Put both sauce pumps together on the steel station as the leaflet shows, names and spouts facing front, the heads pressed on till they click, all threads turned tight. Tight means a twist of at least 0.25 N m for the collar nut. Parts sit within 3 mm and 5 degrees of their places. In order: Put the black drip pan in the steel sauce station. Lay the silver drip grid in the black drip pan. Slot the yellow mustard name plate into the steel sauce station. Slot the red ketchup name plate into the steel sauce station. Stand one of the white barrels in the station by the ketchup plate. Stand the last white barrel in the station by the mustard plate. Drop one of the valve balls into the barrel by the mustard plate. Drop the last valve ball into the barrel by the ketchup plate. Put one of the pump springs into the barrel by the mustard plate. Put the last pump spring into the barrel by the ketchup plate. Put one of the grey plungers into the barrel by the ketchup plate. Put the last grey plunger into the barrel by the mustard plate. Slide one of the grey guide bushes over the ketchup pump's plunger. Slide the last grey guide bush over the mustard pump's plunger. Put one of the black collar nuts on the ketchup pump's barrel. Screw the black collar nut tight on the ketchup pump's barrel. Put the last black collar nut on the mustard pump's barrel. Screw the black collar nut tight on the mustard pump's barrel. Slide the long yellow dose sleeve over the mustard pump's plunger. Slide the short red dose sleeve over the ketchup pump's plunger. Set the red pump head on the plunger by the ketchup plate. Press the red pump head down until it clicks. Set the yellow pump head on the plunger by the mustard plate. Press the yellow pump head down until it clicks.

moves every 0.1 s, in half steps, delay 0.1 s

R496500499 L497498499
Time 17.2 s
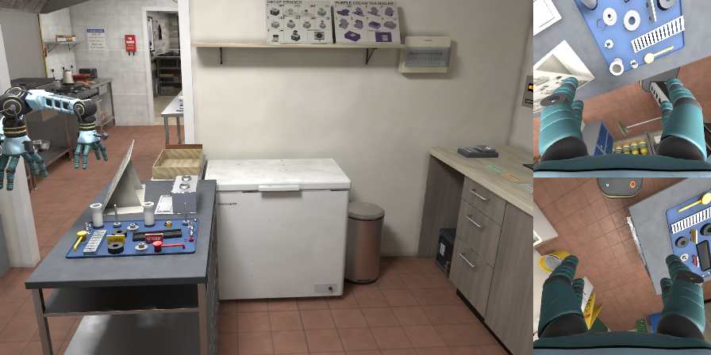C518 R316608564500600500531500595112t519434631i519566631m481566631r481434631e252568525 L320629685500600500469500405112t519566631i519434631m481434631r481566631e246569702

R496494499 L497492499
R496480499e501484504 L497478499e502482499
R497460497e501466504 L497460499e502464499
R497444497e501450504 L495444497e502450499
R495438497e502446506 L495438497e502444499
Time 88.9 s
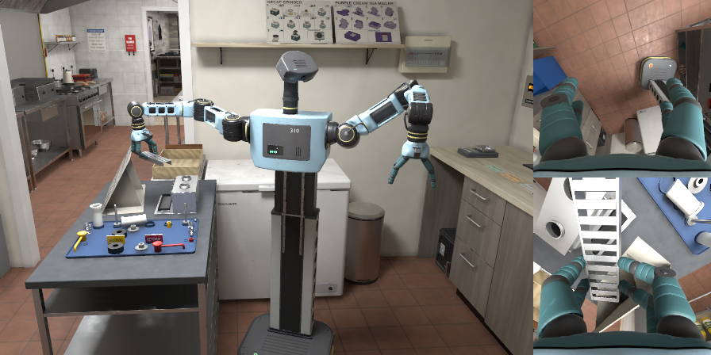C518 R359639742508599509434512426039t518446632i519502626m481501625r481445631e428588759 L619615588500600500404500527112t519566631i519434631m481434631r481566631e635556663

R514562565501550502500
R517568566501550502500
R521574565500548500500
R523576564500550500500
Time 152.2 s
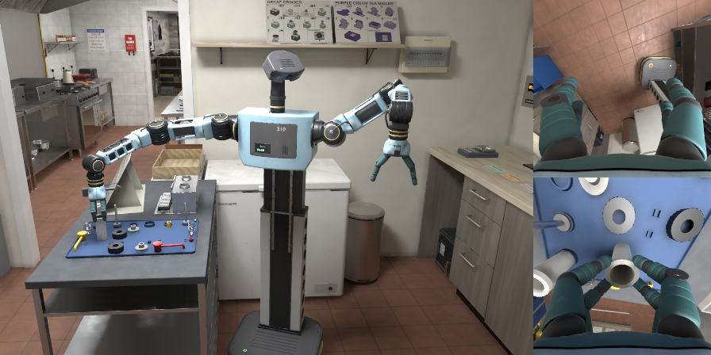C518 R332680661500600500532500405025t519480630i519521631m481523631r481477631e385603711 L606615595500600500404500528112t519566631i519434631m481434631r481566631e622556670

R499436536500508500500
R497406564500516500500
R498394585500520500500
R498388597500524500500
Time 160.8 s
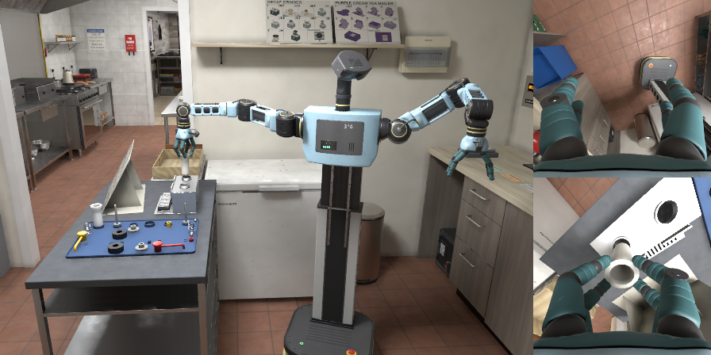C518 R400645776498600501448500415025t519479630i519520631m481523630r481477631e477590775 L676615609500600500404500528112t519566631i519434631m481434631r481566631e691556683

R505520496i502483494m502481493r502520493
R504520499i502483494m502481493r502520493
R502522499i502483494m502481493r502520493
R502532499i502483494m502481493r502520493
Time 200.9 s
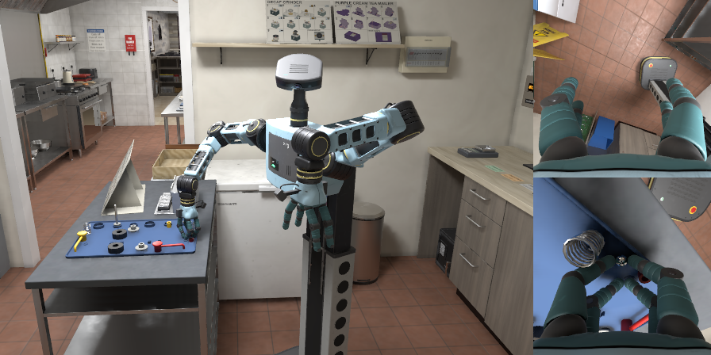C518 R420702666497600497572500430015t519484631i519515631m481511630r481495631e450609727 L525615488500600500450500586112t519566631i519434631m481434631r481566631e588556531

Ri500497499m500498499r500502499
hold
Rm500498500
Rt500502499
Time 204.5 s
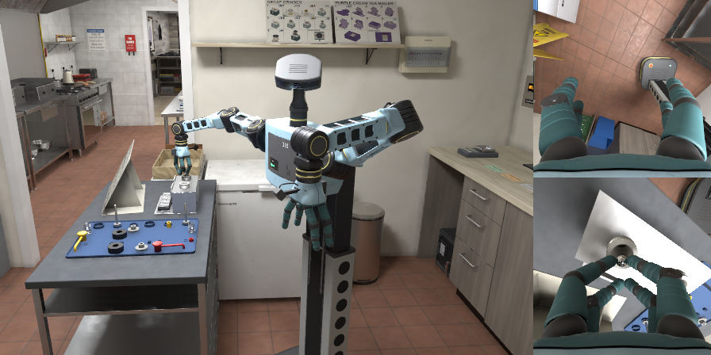C518 R396667773500600499560500420013t519485630i519514631m481510631r481496630e462594738 L525615488500600500450500586112t519566631i519434631m481434631r481566631e588556531

hold
hold
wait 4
R504506499
R503512501
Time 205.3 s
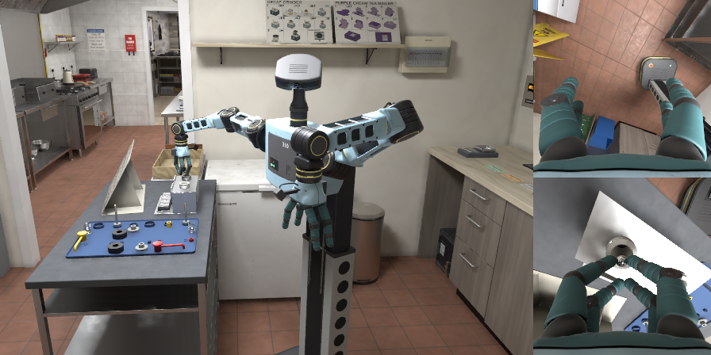C518 R397667772500600500560500420013t519485630i519514631m481510631r481496630e462594738 L525615488500600500450500586112t519566631i519434631m481434631r481566631e588556531

hold
R503506501
hold
hold
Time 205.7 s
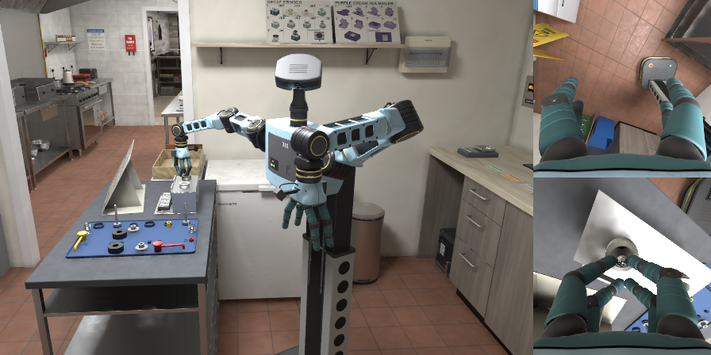C518 R397668773500600500560500420013t519485630i519514631m481510631r481496630e462595737 L525615488500600500450500586112t519566631i519434631m481434631r481566631e588556531

hold
Rt500501500
Ri500499500m500499500r500501500
R503498501t500499500i500501500m500501500r500499500
Rt500497500i500504500m500504500r500497500
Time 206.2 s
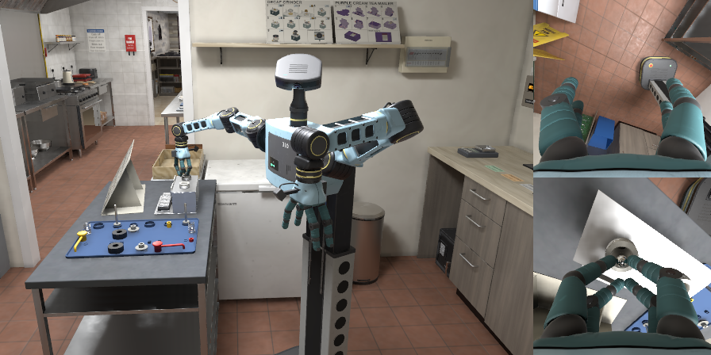C518 R397668773500600500560500420013t519485631i519514631m481510631r481496630e462595737 L525615488500600500450500586112t519566631i519434631m481434631r481566631e588556531

Rt500495500i500505500m500506500r500494500
Rt500495500i500505500m500508500r500486500
Rt500498500i500503500r500487501
hold
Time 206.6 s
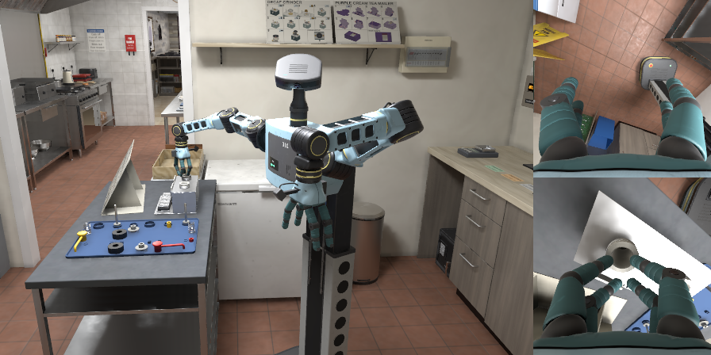C518 R397668773500600500560500420022t519480631i519519631m481516631r481490630e462595737 L525615488500600500450500586112t519566631i519434631m481434631r481566631e588556531

Rm500502500
Rr500497500
hold
Rr500499500
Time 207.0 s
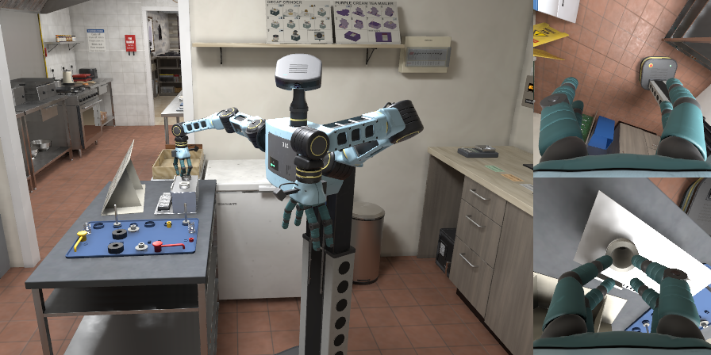C518 R397668773500600500560500420024t519480631i519520631m481519631r481481631e462595737 L525615488500600500450500586112t519566631i519434631m481434631r481566631e588556531

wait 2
R505474484t500494500i500506500m500506500r500494500
R509452463
R519454427
R528472397m500503500e562464524
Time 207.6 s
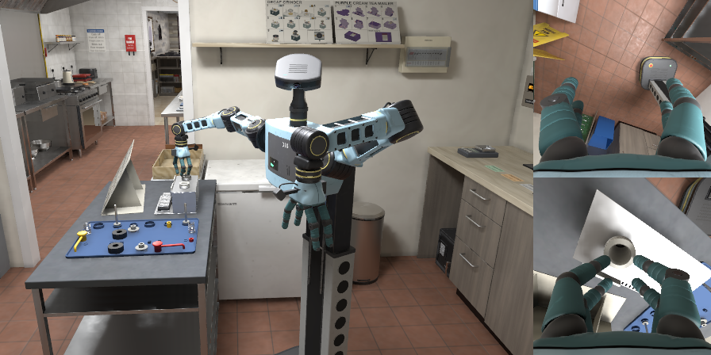C518 R397666771500600500560500420031t519476631i519523631m481523631r481477631e464593739 L525615488500600500450500586112t519566631i519434631m481434631r481566631e588556531

R533492374e561472520
R534502365e549476514
R531508362e534480508
R531510362e525484505
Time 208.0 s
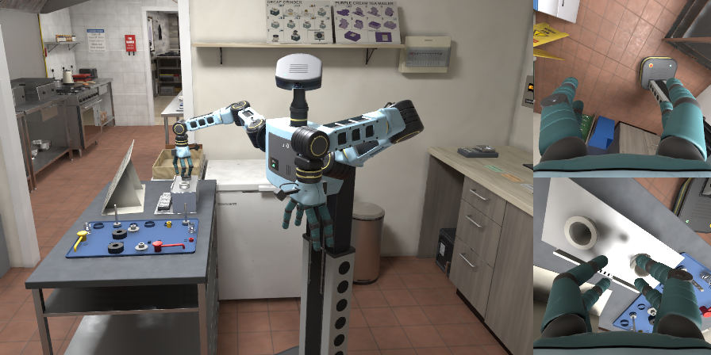C518 R401662753500600501560501420035t519474631i519526631m481526631r481474631e474587742 L525615488500600500450500586112t519566631i519434631m481434631r481566631e588556531

R531514362
R534516363
R534520363
R534522363
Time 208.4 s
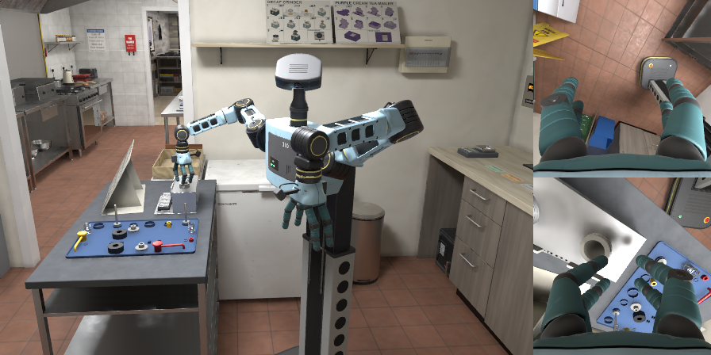C518 R406665731500600501560501420035t519474631i519526631m481526631r481474631e477585743 L525615488500600500450500586112t519566631i519434631m481434631r481566631e588556531

R534526363
R532528364
R531530366
R531534366
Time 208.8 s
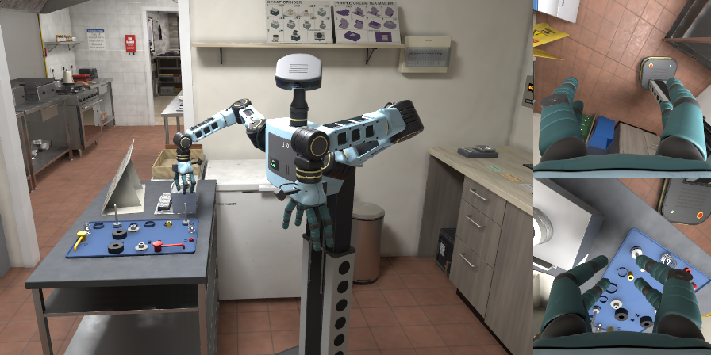C518 R411668709500600501560501420035t519474631i519526631m481526631r481474631e474586742 L525615488500600500450500586112t519566631i519434631m481434631r481566631e588556531

R530544371
R531552379
R526556397
R522550417
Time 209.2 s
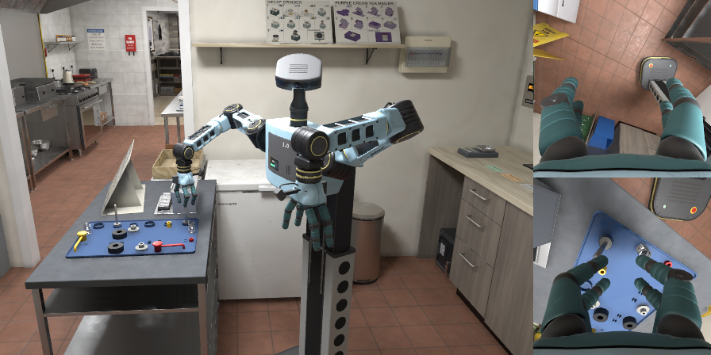C518 R415675688500600501560501420035t519474631i519526631m481526631r481474631e464591738 L525615488500600500450500586112t519566631i519434631m481434631r481566631e588556531

R515534447
hold
R506506492
hold
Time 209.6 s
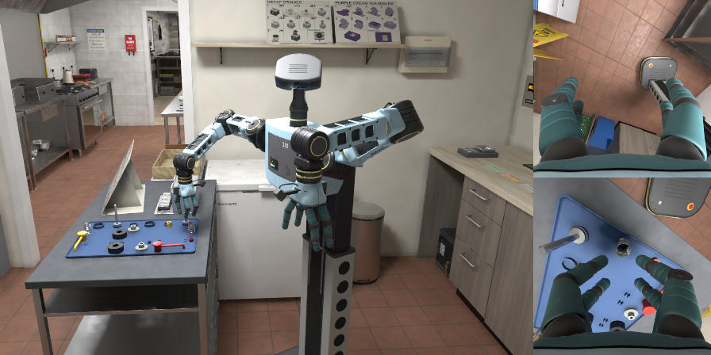C518 R417682677500600501560500420035t519474631i519526631m481526631r481474631e457597735 L525615488500600500450500586112t519566631i519434631m481434631r481566631e588556531

hold
hold
hold
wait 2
R501500504
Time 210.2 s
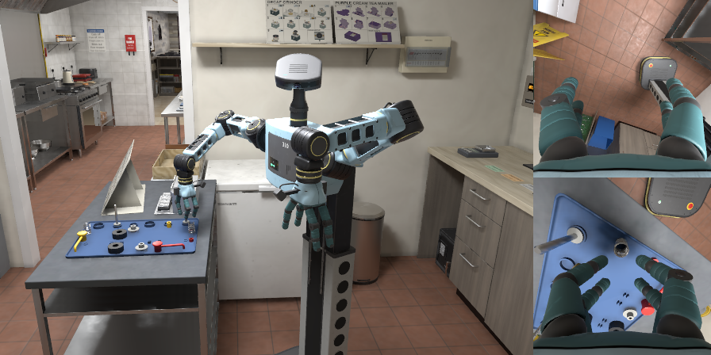C518 R418682676500600500560500420035t519474631i519526631m481526631r481474631e457597735 L525615488500600500450500586112t519566631i519434631m481434631r481566631e588556531

hold
hold
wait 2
R501522502
R499544504
